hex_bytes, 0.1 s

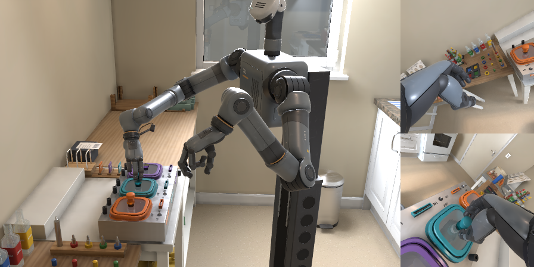R -240 754 1490, -1 100 1, 19 1 -98, 35, tips 17 22 123, 26 72 124, 6 73 124, -13 40 65. L -2 527 1066, 0 100 1, 96 0 27, 36, tips 17 -20 124, 26 -73 124, 6 -73 124, -13 -40 67. Base. Camera 1767, 0 36 93, 100 -1 0

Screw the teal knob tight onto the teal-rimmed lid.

8008058007FE7F156CA487FF80E8008037EA8018007F38018008008008008008008008008009EA800800800800800800800800800800800800800800800
